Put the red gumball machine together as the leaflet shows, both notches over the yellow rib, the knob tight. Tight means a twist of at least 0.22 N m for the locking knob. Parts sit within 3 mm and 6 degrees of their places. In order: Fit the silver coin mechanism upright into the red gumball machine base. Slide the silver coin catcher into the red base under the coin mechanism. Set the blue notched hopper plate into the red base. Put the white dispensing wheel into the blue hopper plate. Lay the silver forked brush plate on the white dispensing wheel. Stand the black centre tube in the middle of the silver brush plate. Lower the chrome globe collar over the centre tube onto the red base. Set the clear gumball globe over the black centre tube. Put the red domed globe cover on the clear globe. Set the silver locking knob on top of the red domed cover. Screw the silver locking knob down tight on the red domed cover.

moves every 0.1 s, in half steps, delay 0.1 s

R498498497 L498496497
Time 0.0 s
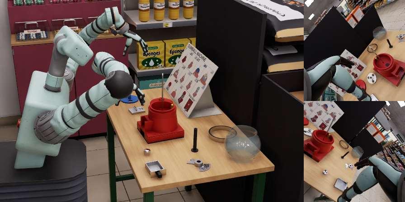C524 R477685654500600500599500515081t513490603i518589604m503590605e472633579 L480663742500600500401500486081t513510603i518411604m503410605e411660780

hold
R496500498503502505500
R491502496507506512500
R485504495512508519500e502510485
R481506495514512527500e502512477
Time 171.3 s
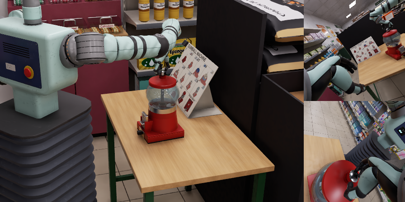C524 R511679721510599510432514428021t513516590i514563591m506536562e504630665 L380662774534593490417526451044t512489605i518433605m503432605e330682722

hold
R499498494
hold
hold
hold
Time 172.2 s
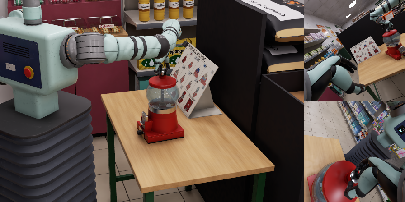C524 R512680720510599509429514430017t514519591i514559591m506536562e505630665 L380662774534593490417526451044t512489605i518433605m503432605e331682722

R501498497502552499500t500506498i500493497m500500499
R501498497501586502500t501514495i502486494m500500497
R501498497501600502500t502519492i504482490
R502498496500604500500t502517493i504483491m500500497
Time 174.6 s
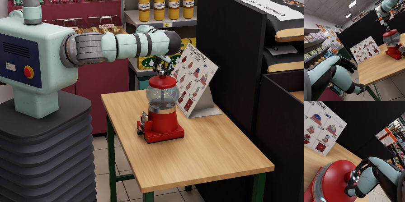C524 R511680720486599501599514493015t516521590i515558592m506538553e515622650 L380663774534593490417525451044t512489605i518433605m503432605e330682722

Rt498503499i500495498
R500494496500496500500t500501500i501498500
R500492496500484500500t501500500i500501500
R500492496500448500500t500499500i500501500
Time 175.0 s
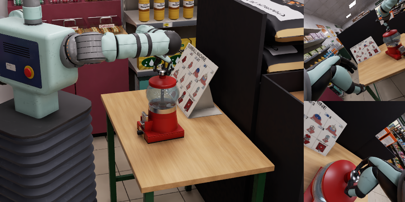C524 R511680720486599501599514493015t515520590i514558592m506538553e515622650 L380663774534593490417525451044t512489605i518433605m503432605e330682722

R500494496501414502500t499498500i500502500
R502496496501398502500t499497499i500502499
R501496497502394499500t499497500i500502499
R500498500502394499500i500502499
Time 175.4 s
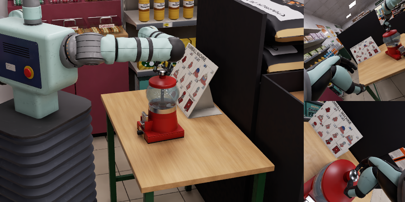C524 R511679719488599493587514546018t515518591i514561592m506538553e518626640 L380662774534593490417526451044t512489605i518433605m503432605e331682722

R500498500501394502500i500501500
R498496501501394502500t500499500m500500502
R500496500501394502500t499499500m500499505
R500496500501394502500i499500500m500498506
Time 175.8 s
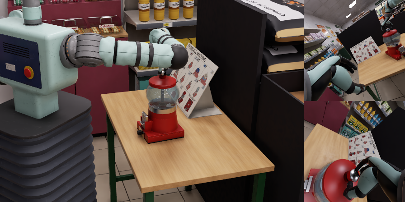C524 R512679719495599486537515592021t515516591i514563591m506538553e520629630 L380662774534593490417526451044t512489605i518433605m503432605e331682722

R499498498501396502500t499500500m500499506
R497498499501396502500m500500504
R499496498500394500500
R497496499502394499500
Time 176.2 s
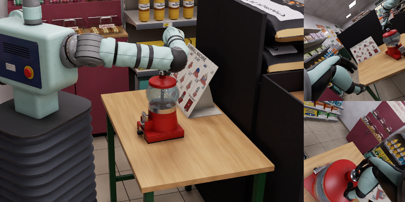C524 R512679719507599487451515586021t514516591i513563591m506536560e519632633 L380662774534593490417526451044t512489605i518433605m503432605e331682722

R497498499500396500500m500500501
R497496499500396500500
R496496498499396498500
R498496497498394497500m500500501
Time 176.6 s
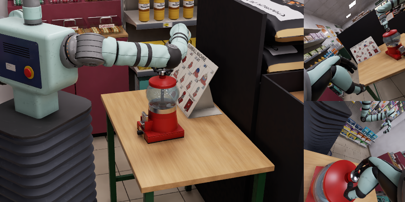C524 R512679720513599497404513526021t514516591i513563591m506536561e514633647 L380662774534593490417525451044t512489605i518433605m503432605e331682722

R498498497498394497500
R498496497499396498500
R501496497498404497500
R501496497498438497500
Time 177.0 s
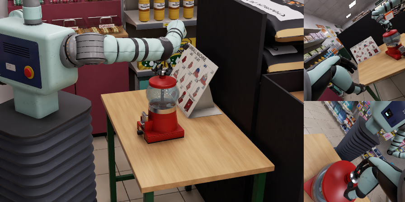C524 R511679720511599508415513449021t514516591i513563591m506536562e507631661 L380663774534593490417525451044t512489605i518433605m503432605e331682722

hold
hold
hold
R501502497501504497500t501505500i501495500
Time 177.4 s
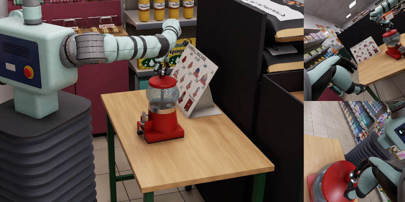C524 R511679720509599510432514428021t514516591i513563591m506536562e505630665 L380662774534593490417526451044t512489605i518433605m503432605e330682722

R501506497501510497500
R501502497500512500500i500495500
R501498497500518500500t500499500i499500500
R501498497500550500500t500505498i501493497m500500499
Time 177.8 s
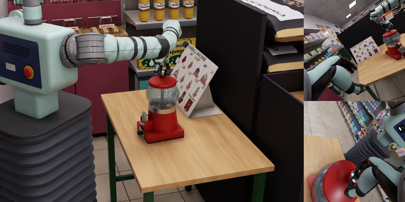C524 R512680720511599510428514432016t514519591i514559592m506536562e505630664 L380662774534593490417526451044t512489605i518433605m503432605e331682722

R501498497500584500500t500512496i502487494m500500497
R501498497503600501500t501514495i503486493
R502498496503604501500t501514495i503485493m500500497
R502498496501606502500t501516494i503483492m500500497
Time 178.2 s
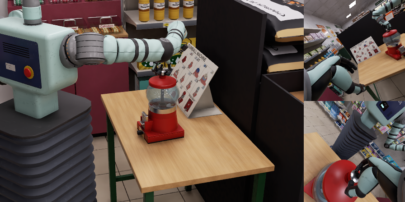C524 R512680720514599504406515470014t514520590i514558591m506536560e509632657 L380663774535593490417526451044t512489605i518433605m503432605e331682722

R502498496500604500500t502516494
R502498496502604499500t502514494i503484492m500500497
R502498496502604499500t501513495i503485493
R501498494503604501500t500512496m500500497
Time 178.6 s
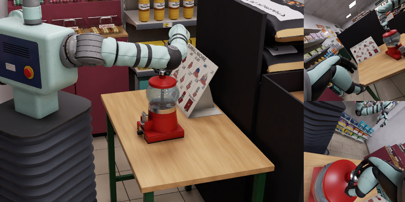C524 R512680720513599492418515555014t515521590i514558591m506536557e516634642 L380662774535593490417526451044t512489605i518433605m503432605e331682722

R501498494503604501500t500511496i502486494
R501498494502602499500m500501498
R501498494500604500500t500510496i502487494
R501498494501604502500i502488495
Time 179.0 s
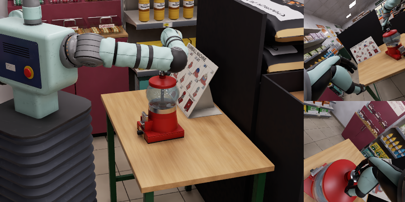C524 R512680720504599486480515597014t515521590i514558592m506537554e520631631 L380662774534593490417526451044t512489605i518433605m503432605e331682722

R501498494503604501500t499509497
R501498494502604499500
R499498494500604500500t499508497
R500496496500604500500i502489495
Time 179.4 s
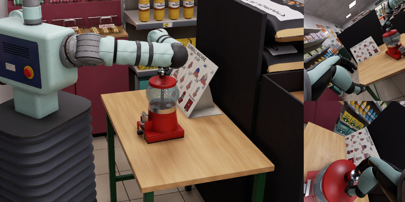C524 R512680720493599489555514582014t515521590i514558592m506537553e520627632 L380663774534593490417526451044t512489605i518433605m503432605e331682722

R500496496500604500500
R499496494500602500500
R499496494500596500500t499508497i502489496
R500496496501560497500
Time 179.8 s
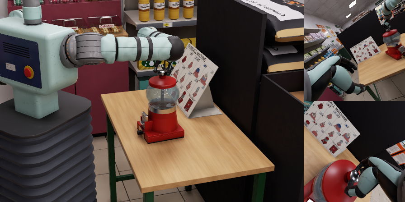C524 R511680720486599497597514519014t515521590i514558592m506537553e517624645 L380663774534593490417525451044t512489605i518433605m503432605e331682722

R500496496501520497500
Rt499506498i501491496
Rt499505499i500493497
R500496496t499504499i500494498
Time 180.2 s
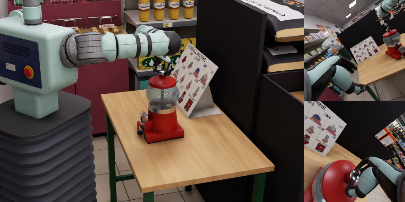C524 R511680720487599501599513493014t515521590i515558592m506537553e515622650 L380663774534593490417526451044t512489605i518433605m503432605e330682722

R500494496500496500500t500502499i501498499
R500492496501484502500t500500499i501500500
R500492496501448502500t500499500i501501500
R501494497500414500500t499498500i500502500
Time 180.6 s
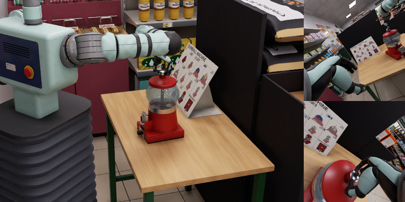C524 R511680720487599500599513495015t515520591i515558592m506537553e515622649 L380663774534593490417526451044t512489605i518433605m503432605e330682722

R501496497500398500500t499497500i500502499
R501496497500396500500t499496500i499503499
R500496500501396502500t500498500
R498498501501394502500t500499500
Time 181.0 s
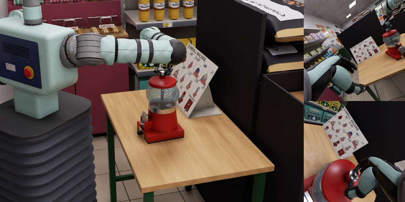C524 R511679719490599490576514563020t514517590i515562592m506537553e519627636 L380662774534593490417526451044t512489605i518433605m503432605e331682722

R500498500501394502500m500499503
R500496500501396502500m500500505
R500496500501396502500m500500506
R499498498501396502500m500500505
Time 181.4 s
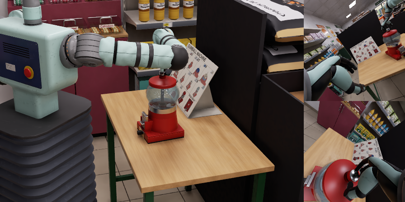C524 R512679719500599485508515599021t514516590i514563592m506537556e520629630 L380662774534593490417526451044t512489605i518433605m503432605e331682722

R497498499500394500500m500500504
R498496501500394500500
R497496499500396500500m500500502
R496498498500396500500
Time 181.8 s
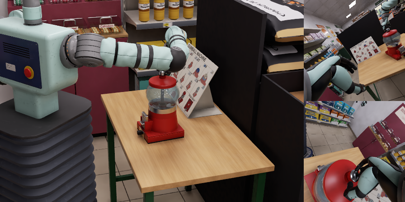C524 R512679719509599488443515581021t514516590i514563592m506537561e518633636 L380662774534593490417526451044t512489605i518433605m503432605e331682722

R497496499500394500500
R499496498499394498500
R498498497498396497500
R498498497498396497500
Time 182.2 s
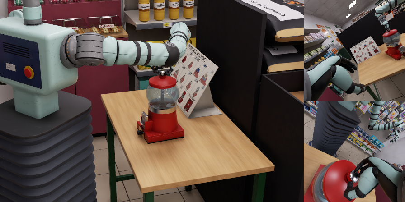C524 R512679720514599500401514505021t514516590i514563592m506537562e512633651 L380662774534593490417525451044t512489605i518433605m503432605e331682722

R498496497498394497500
R498496497498402497500
R501496497498440497500
hold
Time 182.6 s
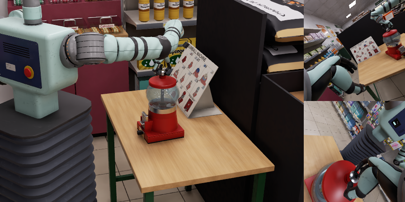C524 R511679720510599510426514435021t514516590i514563592m506537562e505630663 L380663774534593490417525451044t512489605i518433605m503432605e331682722

hold
hold
R501502497500504500500t500505500i500495500
R501504497500508500500
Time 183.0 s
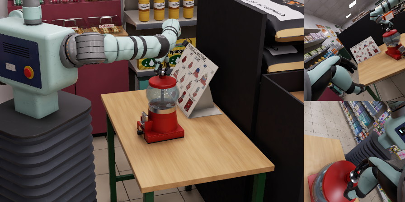C524 R512679720510599510432514428021t514516590i514563592m506537562e505630665 L380662774534593490417526451044t512489605i518433605m503432605e330682722

R499502498500512500500i500495500
R499498498500518500500t500501500i500498500
R500498496502550499500t500505498i501493497m500500499
R500498496502584499500t501512495i503487493m500500497
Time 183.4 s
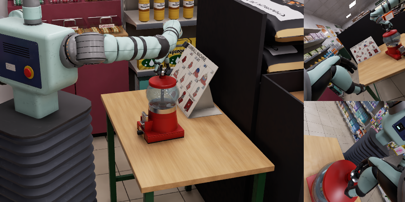C524 R512680720511599509425514435016t514520591i514559592m506537562e505630664 L380662774534593490417526451044t512489605i518433605m503432605e331682722

R501498497500602500500t502513495i503486493
R502496496501604502500t502514495i503485493m500500497
R502496496503604501500t502516494i502483492m500500497
R504496495502604499500i502482492
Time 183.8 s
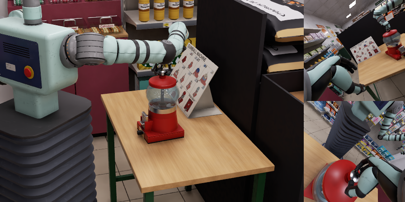C524 R512680720515599501402515489014t514521590i515558591m506537559e511633653 L380662774534593490417526451044t512489605i518433605m503432605e330682722

R503498493502604499500i502483492m500500497
R502498496503604501500t500514495i503484492
R501498494503604501500t500512495i503484493m500500498
R501498494501604502500i503485493m500500498
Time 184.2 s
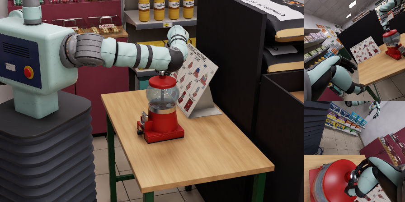C524 R512680720511599490430515570014t515521590i514559592m506537556e517634638 L380662774535593490417526451044t512489605i518433605m503432605e330682722

R501498494501604502500t500511496i503486494m500500498
R501498494500604500500t500510496m500501498
R501498494500604500500i502487494
R499498494502604499500
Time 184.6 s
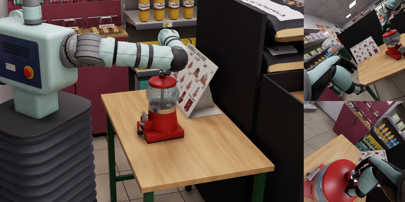C524 R512680720501599486500514599014t515521590i515559592m506537553e520630630 L380662774534593490417526451044t512489605i518433605m503432605e331682722

R499498494502604499500t500509497
R500498496500604500500
R500498496500604500500
R500496496500604500500
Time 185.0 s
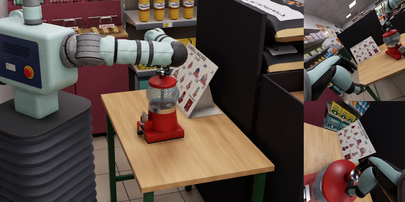C524 R511680720490599490570514570015t515521590i515559592m506538553e520627635 L380663774534593490417525451044t512489605i518433605m503432605e331682722

R500496496500604500500
R500496496499596498500
R500496496499558498500i502489495
R500496496499520498500i501489495
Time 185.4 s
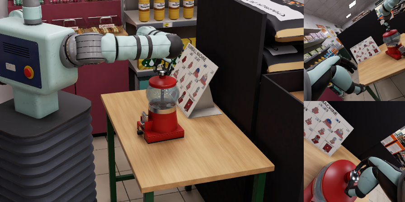C524 R511680720486599500599514501015t515521590i515558592m506538553e516623648 L380663774534593490417525451044t512489605i518433605m503432605e331682722

R500496496t500507498i501491496
Rt500504499i500494498
Rt500503499i501495498
R500492496500494500500t500501499i500498499
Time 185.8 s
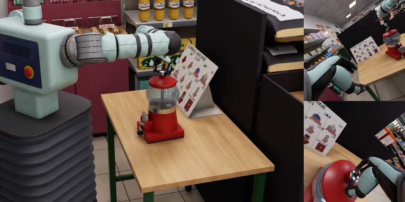C524 R511680720487599501599513492015t515520591i514558592m506538553e515622650 L380663774534593490417526451044t512489605i518433605m503432605e330682722

R500490496500484500500t500499500i500501500
R501492497500450500500i500501500
R501494497501414502500t499498500i500502500
R501498497501398502500t499497500i500502500
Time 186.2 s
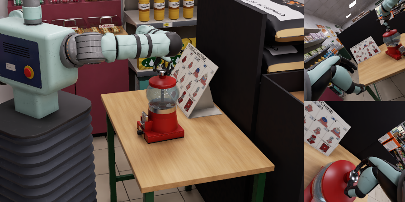C524 R511679720487599498599513510017t515519591i514560592m506538553e516623646 L380663774534593490417526451044t512489605i518433605m503432605e331682722

R501498497500394500500t499497500i500503500
R501498497500394500500
R500498500500394500500m500500501
R498498501501394502500m500499504
